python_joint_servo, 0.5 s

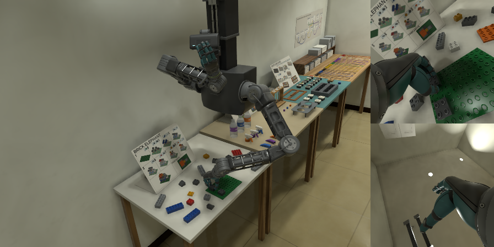R joints 127 -7 -97 93 -25 -96 -31, 396 159 1603, 11 -41 91, 63 73 25, 96, tips 15 -12 123, 21 106 124, 4 106 125, -13 107 122. L joints 16 48 -50 108 73 -58 -56, 359 138 787, -1 1 -100, 2 100 1, 26, tips 15 -24 124, 24 -65 125, 6 -66 125, -10 -43 56. Torso joints 401. Base. Camera 1350 999 1862, -62 -64 -44, -68 73 -11
right.servo_j([2.209, -0.124, -1.696, 1.631, -0.436, -1.678, -0.547])
right.gripper.move(0.096)
right.move_thumb(0.015, -0.012, 0.123)
right.move_index(0.021, 0.106, 0.124)
right.move_middle(0.004, 0.106, 0.125)
right.move_ring(-0.013, 0.107, 0.122)
left.servo_j([0.285, 0.842, -0.866, 1.888, 1.281, -1.013, -0.971])
left.gripper.move(0.026)
left.move_thumb(0.015, -0.024, 0.124)
left.move_index(0.024, -0.065, 0.125)
left.move_middle(0.006, -0.066, 0.125)
left.move_ring(-0.010, -0.043, 0.056)
torso.move(0.401)
base.move(0.000, 0.000, 0.000)

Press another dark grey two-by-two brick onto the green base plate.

left.servo_j([0.303, 0.872, -0.853, 1.961, 1.298, -1.060, -0.940])
left.gripper.move(0.054)
left.move_thumb(0.015, -0.012, 0.124)
left.move_index(0.024, -0.080, 0.125)
left.move_middle(0.006, -0.081, 0.125)
left.move_ring(-0.010, -0.041, 0.063)
